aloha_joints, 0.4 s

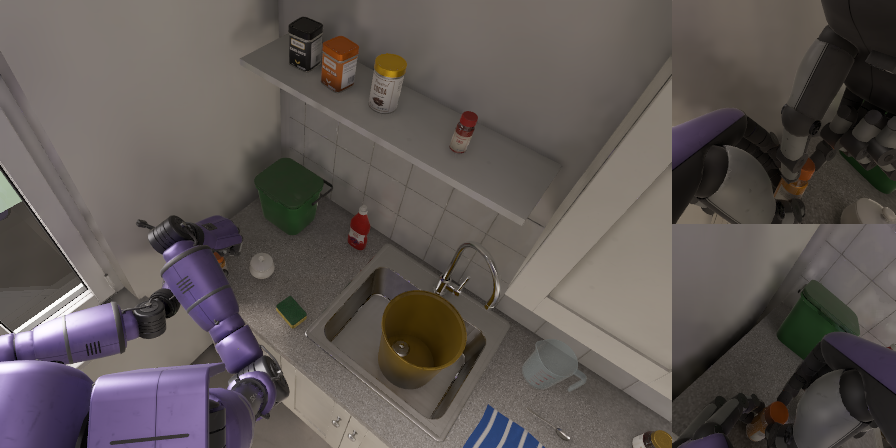R joints 24 12 -29 97 -14 -98 66, 776 -294 1019, 1 0 -100, 74 -67 0, 15, tips 25 53 217, 27 111 219, 12 79 110, -18 75 98, -39 74 89. L joints 37 -4 -82 64 -30 -50 154, 771 -286 955, 40 -73 -55, -87 -49 1, 34, tips 28 -51 217, 41 -112 219, 11 -112 219, -18 -75 98, -39 -73 89. Torso joints 790. Camera -101 -496 2292, 61 -14 -78, -11 -99 8
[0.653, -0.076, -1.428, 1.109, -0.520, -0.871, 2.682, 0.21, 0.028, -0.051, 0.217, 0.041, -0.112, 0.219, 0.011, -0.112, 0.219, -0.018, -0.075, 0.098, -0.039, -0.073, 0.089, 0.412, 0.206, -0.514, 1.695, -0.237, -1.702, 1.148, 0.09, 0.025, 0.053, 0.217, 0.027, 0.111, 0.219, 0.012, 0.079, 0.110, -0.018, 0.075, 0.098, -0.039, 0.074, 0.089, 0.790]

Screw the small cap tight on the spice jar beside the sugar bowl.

[0.652, -0.079, -1.430, 1.103, -0.530, -0.872, 2.687, 0.12, 0.031, -0.085, 0.207, 0.038, -0.091, 0.212, 0.010, -0.099, 0.214, -0.017, -0.075, 0.098, -0.038, -0.073, 0.089, 0.416, 0.204, -0.514, 1.693, -0.232, -1.707, 1.143, 0.02, 0.025, 0.052, 0.217, 0.027, 0.111, 0.219, 0.012, 0.078, 0.111, -0.017, 0.075, 0.098, -0.038, 0.074, 0.090, 0.790]
